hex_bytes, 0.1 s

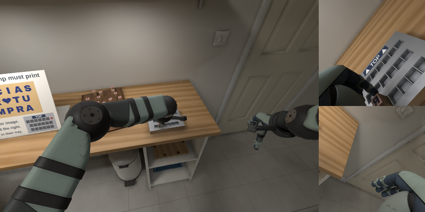R 315 394 282, 0 100 0, 29 0 96, 81, tips 13 -10 103, 18 89 104, 3 90 105, -11 90 102. L 7 545 458, 0 100 2, 21 2 -98, 10, tips 13 -23 104, 13 -56 105, 5 -35 57, -8 -34 51. Base. Head -4 43. Camera 597, 0 68 73, 100 0 0

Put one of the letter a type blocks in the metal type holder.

8008008008008008000008008008008008008008008008008008008008027FC784800800800DCA8008008008008008008018028148007FC80C800800800800800
